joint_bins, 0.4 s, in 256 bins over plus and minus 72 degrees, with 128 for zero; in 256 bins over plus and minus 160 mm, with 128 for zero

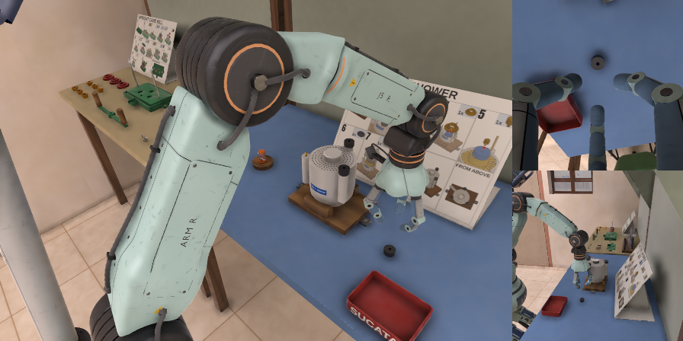R joints 20 18 95 5 57 33, 453 -168 117, 1 0 -100, 56 -83 0, 39, tips 0 -28 147, 24 14 146, -24 13 146. Torso joints 184. Camera -94 -310 658, 58 55 -60, 62 -77 -11

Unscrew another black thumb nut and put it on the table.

120 122 119 126 144 211 71 128 128 128 128 128 128 128 128 128 128
